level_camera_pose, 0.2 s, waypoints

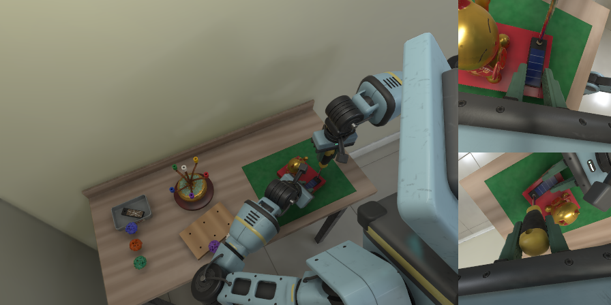R 246 792 473, 0 100 2, -98 0 -21, 33. L 203 943 437, 53 73 43, 61 2 -79, 25. Base. Camera 1769, -6 84 53, 100 7 0
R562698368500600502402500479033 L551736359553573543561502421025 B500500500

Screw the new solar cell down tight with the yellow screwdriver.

R562699369501600502417500555015 L551736359553573543561502421019
